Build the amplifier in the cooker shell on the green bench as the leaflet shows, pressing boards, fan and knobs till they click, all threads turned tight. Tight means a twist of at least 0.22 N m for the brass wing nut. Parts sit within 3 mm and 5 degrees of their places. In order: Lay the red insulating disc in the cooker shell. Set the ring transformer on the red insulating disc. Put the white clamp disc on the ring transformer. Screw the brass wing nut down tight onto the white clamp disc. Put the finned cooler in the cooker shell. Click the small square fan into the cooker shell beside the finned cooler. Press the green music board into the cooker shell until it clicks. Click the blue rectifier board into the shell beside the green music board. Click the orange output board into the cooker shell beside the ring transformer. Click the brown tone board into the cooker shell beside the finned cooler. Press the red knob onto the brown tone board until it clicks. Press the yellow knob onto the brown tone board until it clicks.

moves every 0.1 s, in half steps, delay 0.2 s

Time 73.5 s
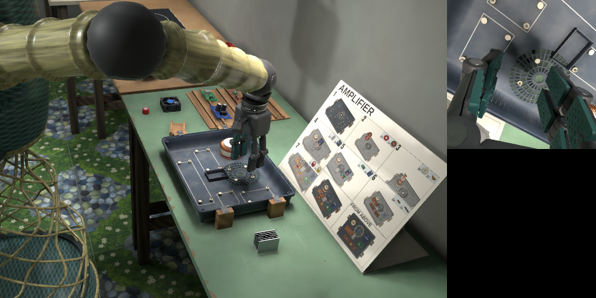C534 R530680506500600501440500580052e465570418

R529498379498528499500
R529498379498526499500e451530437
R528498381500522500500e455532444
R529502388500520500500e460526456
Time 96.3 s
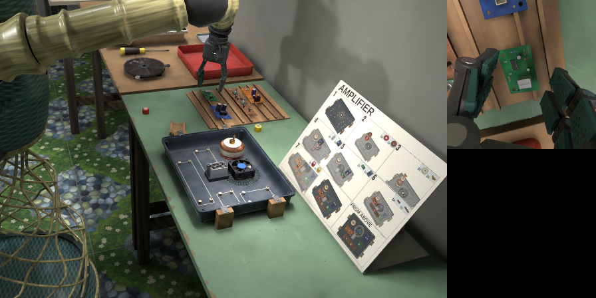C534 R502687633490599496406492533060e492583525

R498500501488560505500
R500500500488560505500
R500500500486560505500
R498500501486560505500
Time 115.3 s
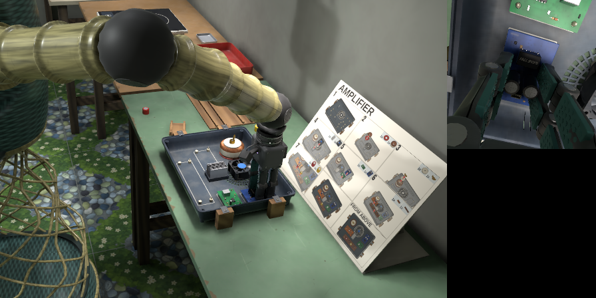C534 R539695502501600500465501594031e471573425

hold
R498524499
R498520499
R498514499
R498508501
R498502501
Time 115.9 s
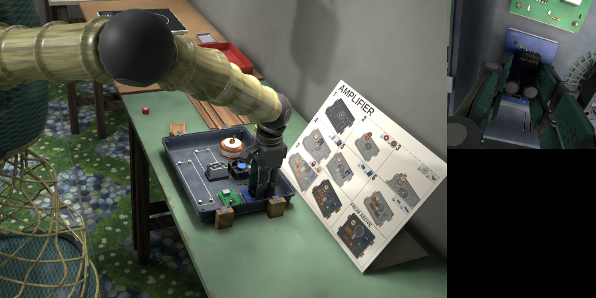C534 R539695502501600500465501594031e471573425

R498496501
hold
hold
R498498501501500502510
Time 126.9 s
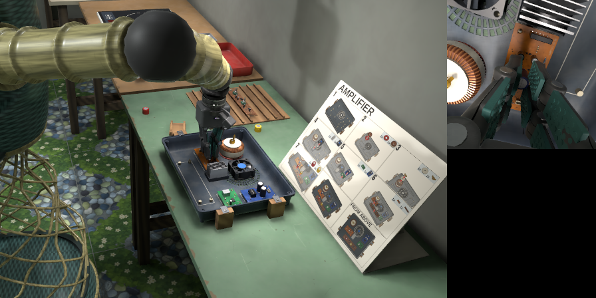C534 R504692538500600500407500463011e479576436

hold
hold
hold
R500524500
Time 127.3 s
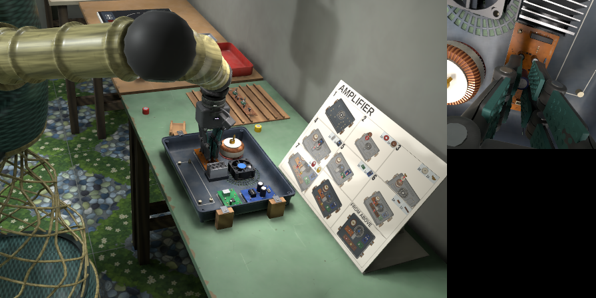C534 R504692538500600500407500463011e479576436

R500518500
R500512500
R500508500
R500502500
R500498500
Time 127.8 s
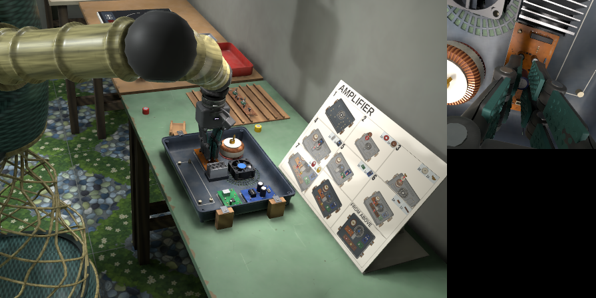C534 R504692538500600500407500463011e479576436

R500496500
hold
hold
R500498500500500500510
R499500502500500500507
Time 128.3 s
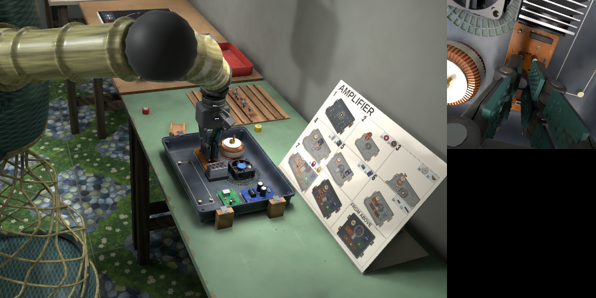C534 R504692538500600500407500463011e479576436

hold
hold
hold
hold
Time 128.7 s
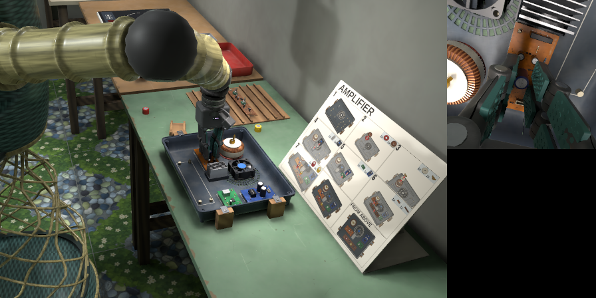C534 R504692538500600500407500463018e479576436

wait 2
R501480502
R504456509500498500500
R509442536500486500500e502482515
R518446565500474500500
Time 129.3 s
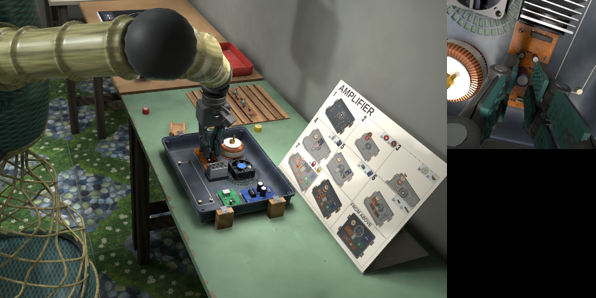C534 R504686540500600500408500462018e478573436

R527466592500462500500
R533486608500454500540
R534498617500448500540
R534500617500442500540
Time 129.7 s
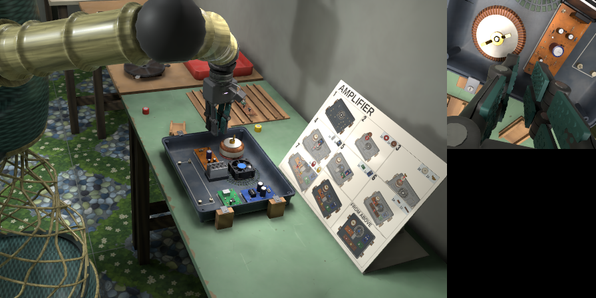C534 R509680557500600499420499439022e484572451

R532502617502440501540
R535500615502438499533
R535500615501438498500
R534500617501438498500
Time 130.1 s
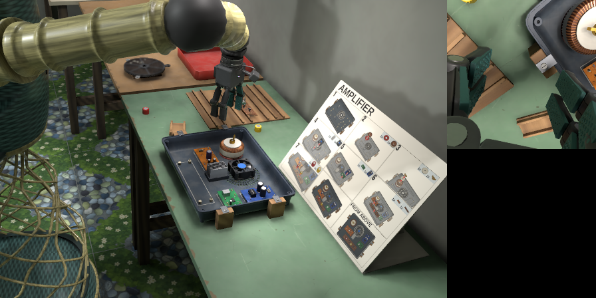C534 R518680586499600499460499408096e492577474

R534502617502438499500
R535502615502440499500
R535500615501444498500
R535502615501448498500
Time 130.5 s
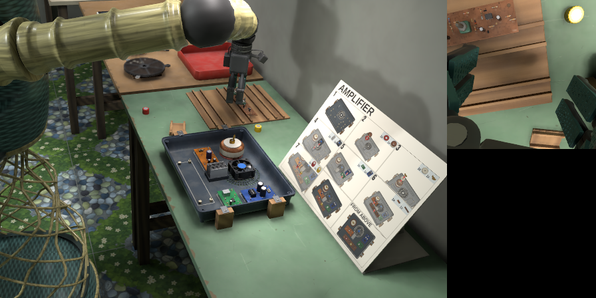C534 R524680608499600499499499400096e496585498

R531510606502456499500
R526520588502466499500
R519530553501478496500
R510534525501488496500
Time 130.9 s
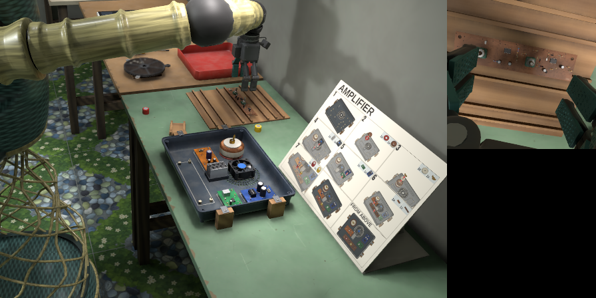C534 R531682631498600499532499405096e496594520

R502522507
R502506499
hold
hold
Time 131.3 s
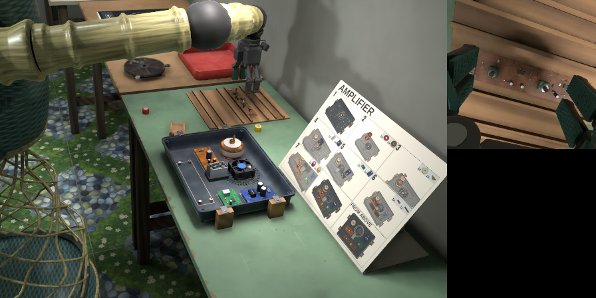C534 R532686634500600499538499407096e496597524

hold
hold
hold
R501500498
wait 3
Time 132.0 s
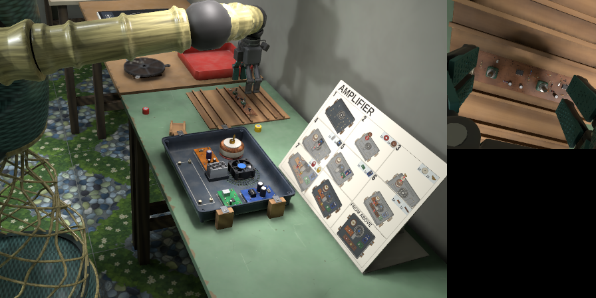C534 R532686634500600499537499407096e496597524

R499504502498500506500
R501510502494500513500
R502512501493502519500
R501512502492502521500
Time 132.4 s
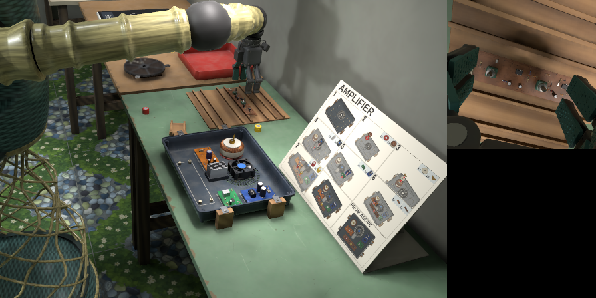C534 R532687634497600498537499407096e496599526

R501514502493500519500
R499520502493500517500
R498524499495502511500
R496528499
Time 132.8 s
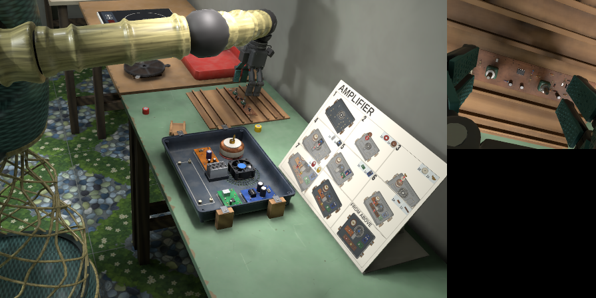C534 R533690634482598493537500407096e495607532

R497516497
R499504498501500498477
hold
R500500500
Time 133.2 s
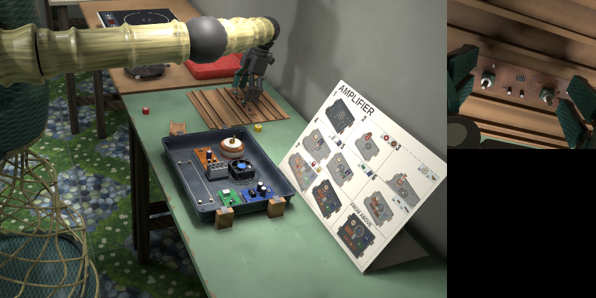C534 R532695634479597491536499407091e495609533

hold
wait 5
R499502502
hold
hold
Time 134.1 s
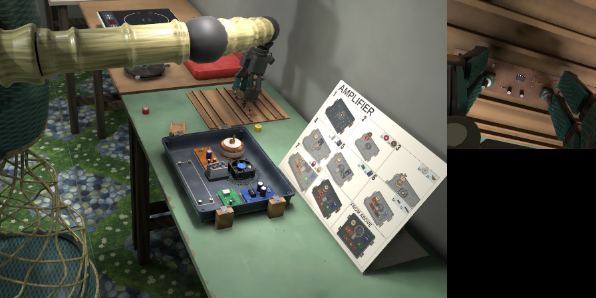C534 R532694634479597491536499407079e494609533

hold
R498478499
R497454495
R492428475
R483422450501500498500
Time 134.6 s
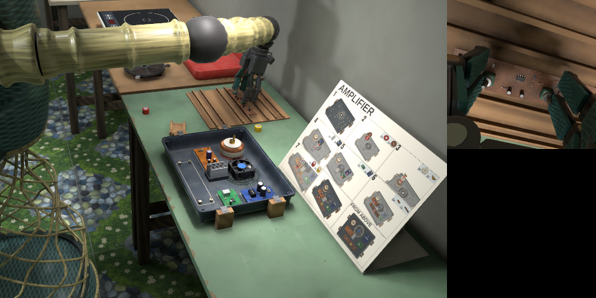C534 R532692634479597491536499407079e495606531

R475438418e513436400
R469464394502500499500
R465484385503500497500
R462496380501500496500
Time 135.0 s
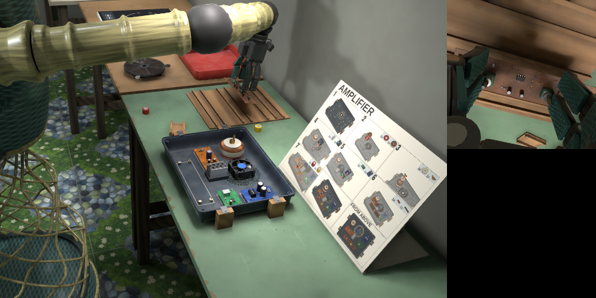C534 R528678620482598492536499407079e497594511

R462500380501500496500
R462500382501500496500
R462498382501500496500
R462500382501498496500
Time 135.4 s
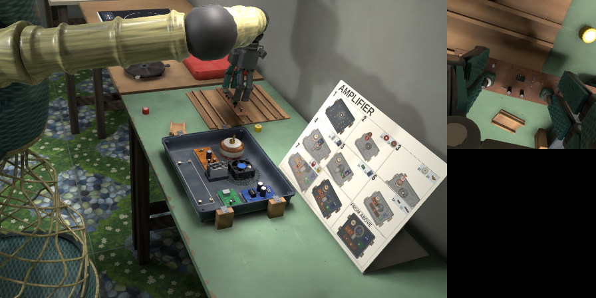C534 R520677595486599494536500407079e497588483

R462500380501500496500
R462500380502500494500
R462500382502500494500
R462500382502500494500
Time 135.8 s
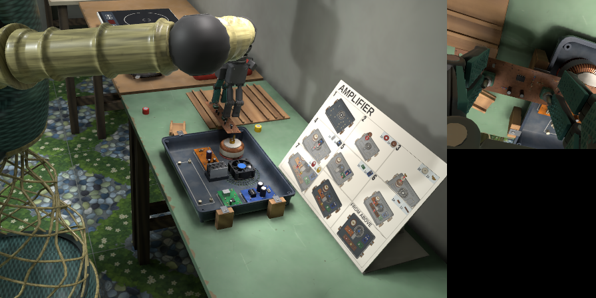C534 R511677566492600497536500407079e490585456

R464500382501500496500
R464500382501500496500
R462504382501500496500
R463512386501500496500
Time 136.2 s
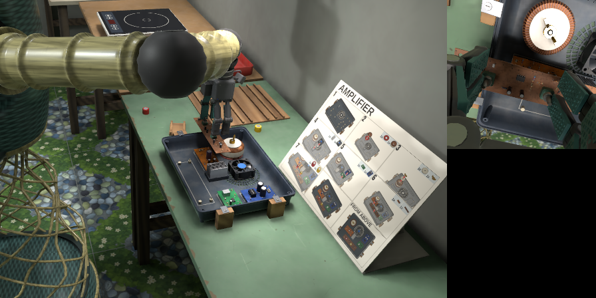C534 R503677540496600499536500407079e478584429

R469532402501500496500e436534408
R477550425e454540433
R486554459
R494546486
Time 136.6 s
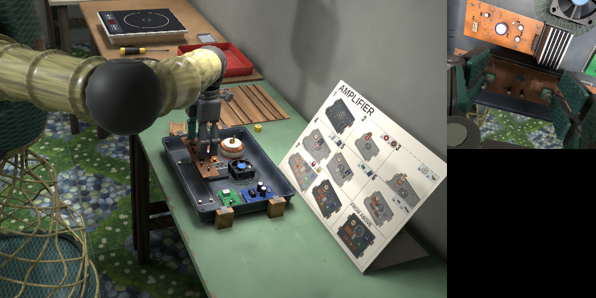C534 R497682521499600500536500407079e464591409

R498526499
R500506500501500498500
hold
hold
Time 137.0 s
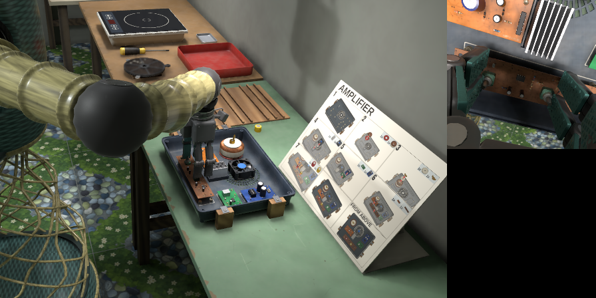C534 R496690517499600500536500407079e464593408

hold
hold
R499498502
R499498504
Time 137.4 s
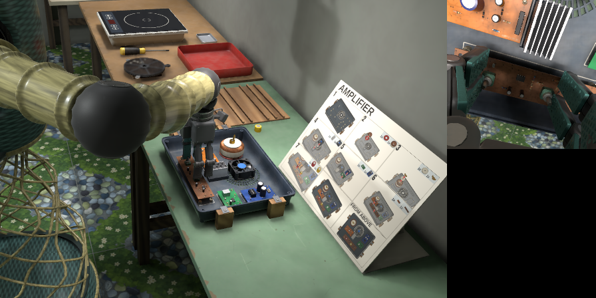C534 R496690517500600500536500407079e464593408

hold
hold
hold
R502500501
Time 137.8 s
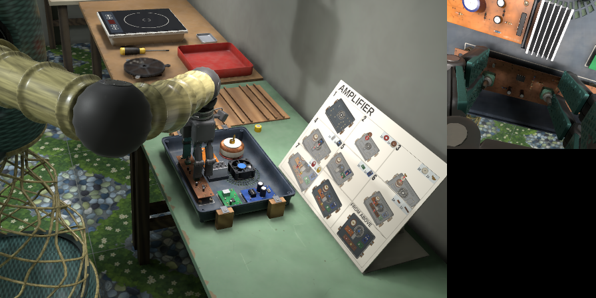C534 R496690517500600500536500407079e464593408

R502504499
R500508500498500499500
R500508500
R499508502
R499510502
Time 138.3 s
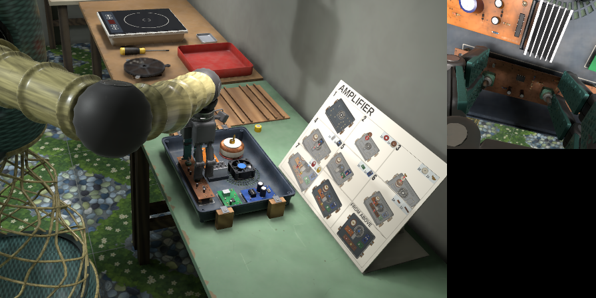C534 R496691517500600499536499407079e464594409

R498510499
R500508500
hold
hold
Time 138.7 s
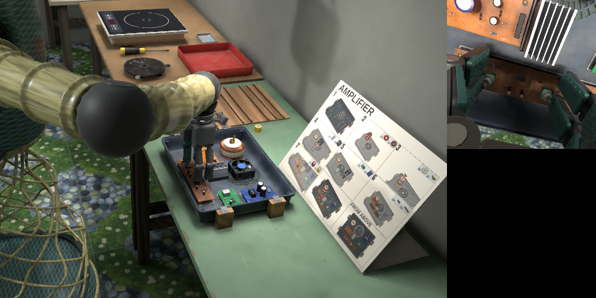C534 R496693517500600499536499407079e465594409

R499508502
R500512500
R500518500
R500522500
R500526500
R500528500
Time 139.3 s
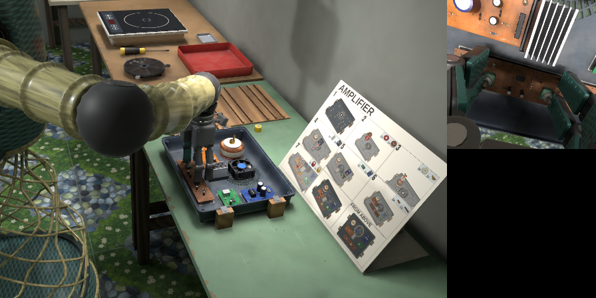C534 R496693517500600499536499407079e465594409

hold
hold
R500522500
R500518500
R500512500
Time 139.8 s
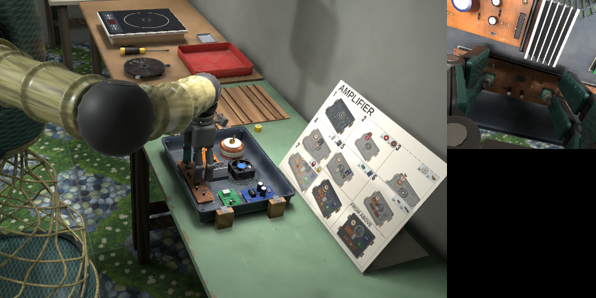C534 R496694517499600499536499407079e466594409

R500506500
R499502502
R499498502
R499496502
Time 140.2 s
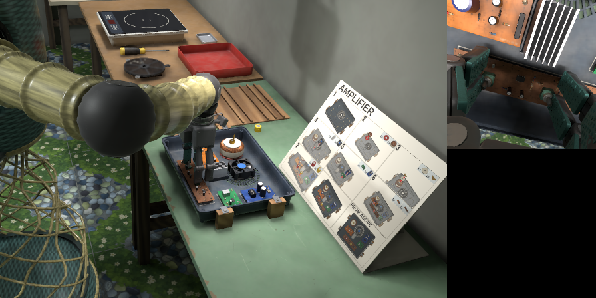C534 R496693517500600499536499407079e465594409

hold
hold
R499498502500500500510
R499500502500500500508
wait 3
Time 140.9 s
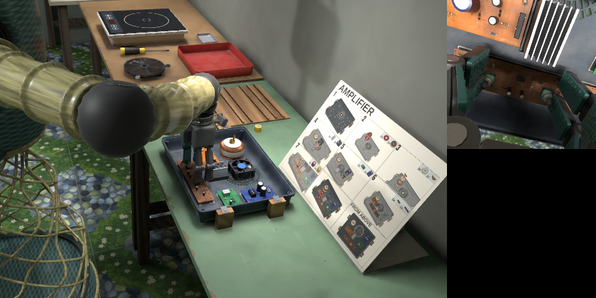C534 R496693517500600499536499407079e465594409

hold
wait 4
R498500499
hold
hold
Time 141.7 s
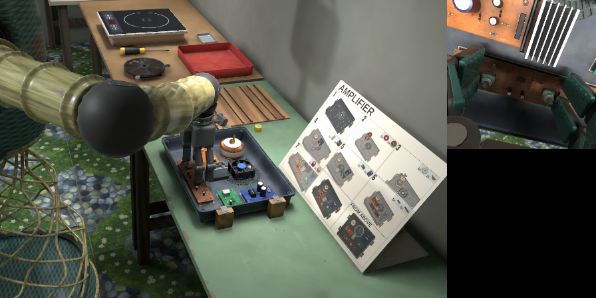C534 R496694517500600499536499407087e465594409

hold
R499478502e494500492
R495456505
R482440526
R471438554
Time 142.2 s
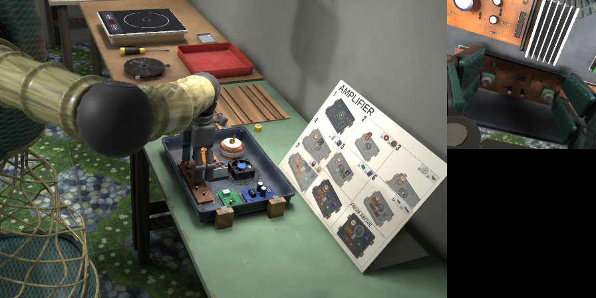C534 R496690517500600499536499407087e464593408

R458458584
R448484600499500502460
R444496605499500502460e563482594
R442498606502500501460
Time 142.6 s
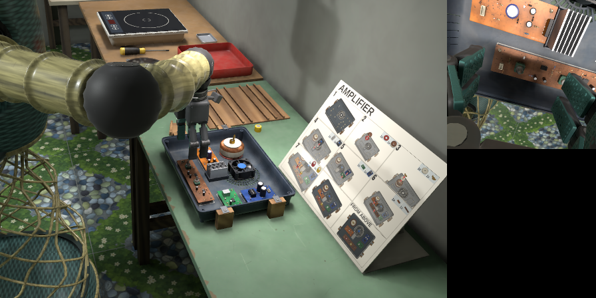C534 R489680531500600499536499407087e472585421

R442500606
R442500606
R444500607e548492621
R444500607e543496624
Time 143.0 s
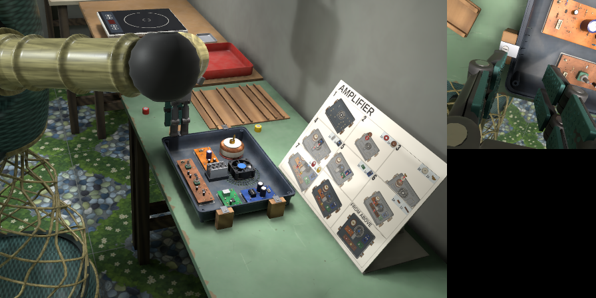C534 R475680557500600500536500407044e485581444

R444502605e536498626
R444502605
R444500607
R444502605
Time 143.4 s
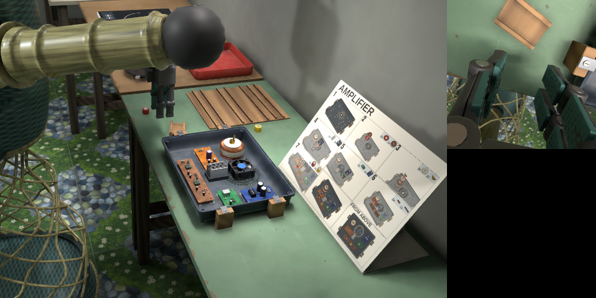C534 R464680577500600499536499407044e493580472

R450518592
R461532574
R477540546e508532560
R491540518e507532529
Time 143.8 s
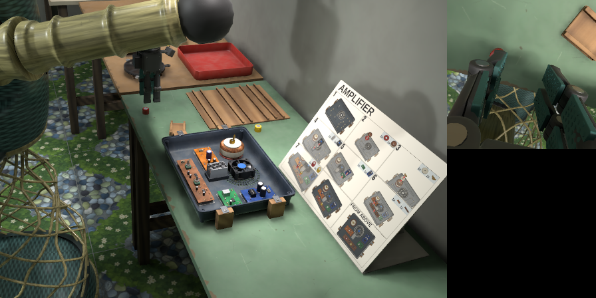C534 R451683600500600500536500407044e495581497

R497526503e504520507
hold
hold
R502520501
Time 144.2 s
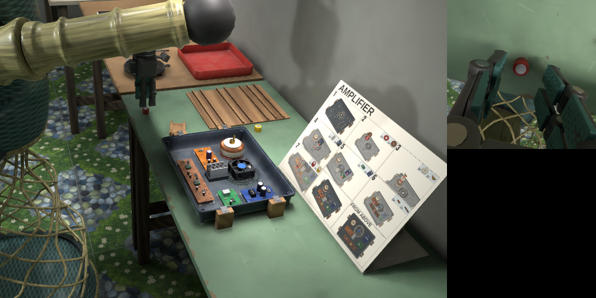C534 R450689603500600500536500407044e496585501

R501542502498500499500
R501548502
R499538502
R501520498
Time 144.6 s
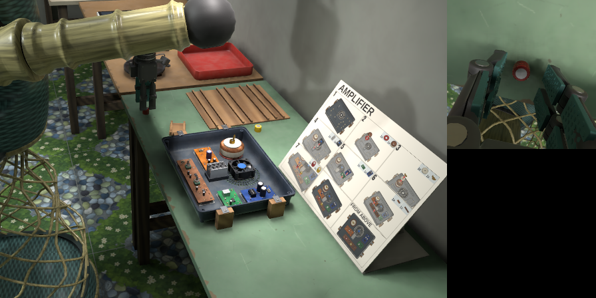C534 R450696603500600499536499407044e497589504

R501506498502500501460
R500500500500500500460
R498500499500500500460
hold
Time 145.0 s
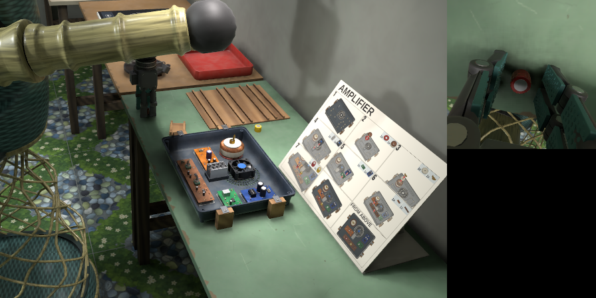C534 R451698603500600500536500407044e497590504

hold
hold
R499500502500500500462
hold
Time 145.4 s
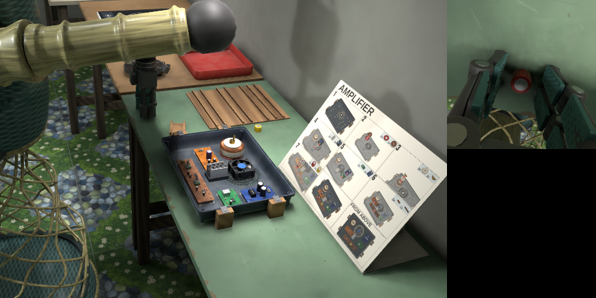C534 R450699603500600500536500407028e497590504

R500500500
hold
hold
hold
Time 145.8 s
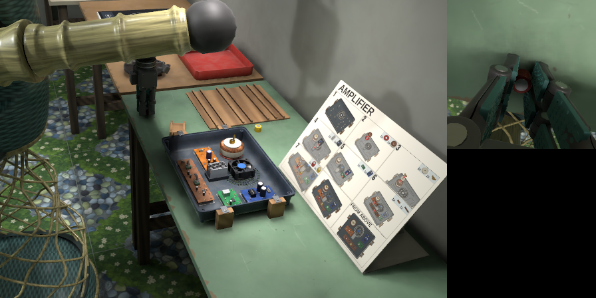C534 R450699603500600500536500407017e497590504

R500476500
R502448494
R511426476e492458454
R523418454e489454425
R539436424e487464395
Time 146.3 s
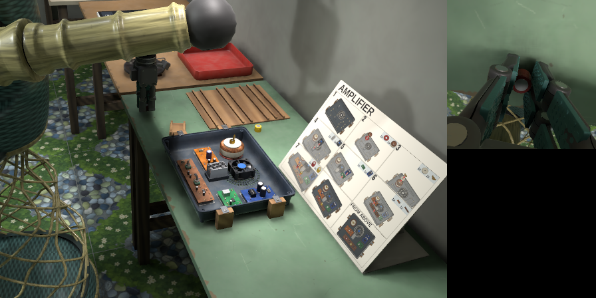C534 R451689601500600500536500407017e496584499

R550460402e485482374
R555482391
R558496387
R558502387
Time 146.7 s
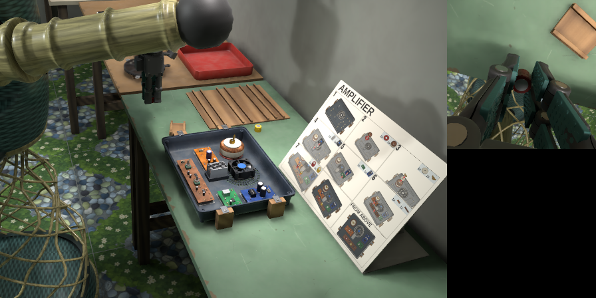C534 R460679584500600501536501407017e493579472

R558500387
R556500387e453516369
R558500387e447522374
R558502385e441520382
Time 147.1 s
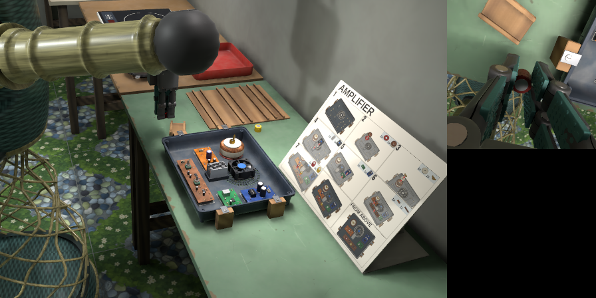C534 R474679556500600501536501407017e484581443

R557504389e437522388
R551514398
R545524413498498499500
R529536446
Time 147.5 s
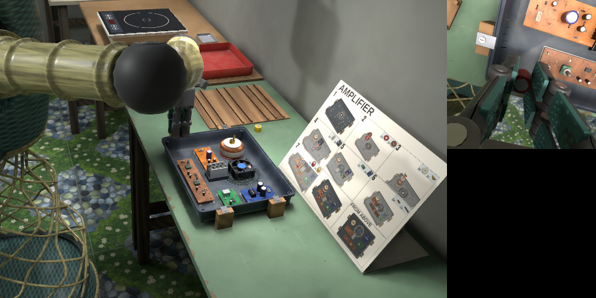C534 R484679535499600500536501407017e471587418

R515540477
R504526495
R500510500
R500500500
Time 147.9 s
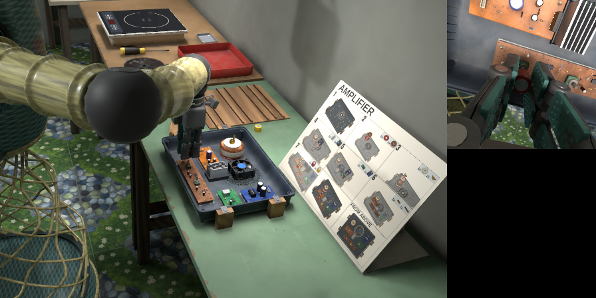C534 R490687525499600500537500407017e468591413

hold
hold
hold
hold
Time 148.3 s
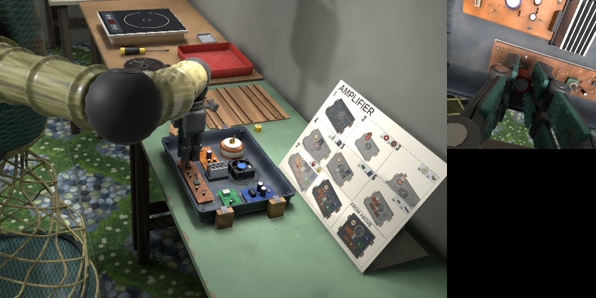C534 R490687524499600500537500407017e468591413

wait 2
R501500502
R501502502501502498500
R499504502
R498506501
R499508502
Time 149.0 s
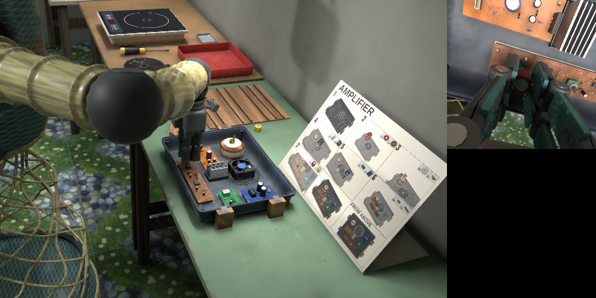C534 R490687525500600500536500407017e468591413

R499510502
R500510500
R500512500
R502512501
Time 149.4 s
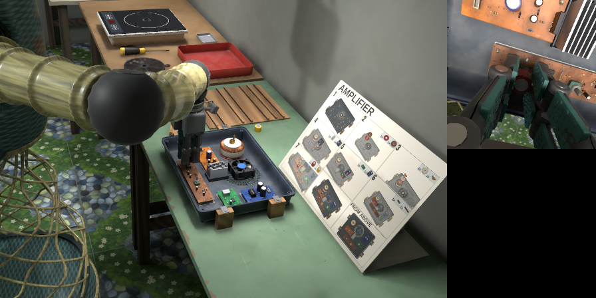C534 R490689525500600500536500407017e468591413

R502510501
R502508501
hold
hold
